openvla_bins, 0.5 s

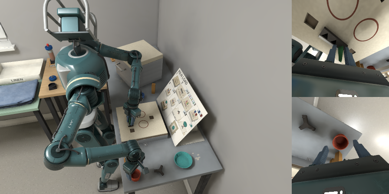R -54 375 1005, 1 73 69, -60 55 -58, 78. L -96 153 1228, -15 81 57, 68 50 -54, 26. Base. Camera 1038, 0 -73 -69

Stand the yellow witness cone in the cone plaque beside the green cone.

128 128 128 128 128 128 181 128 115 116 128 128 128 60 128 128 128
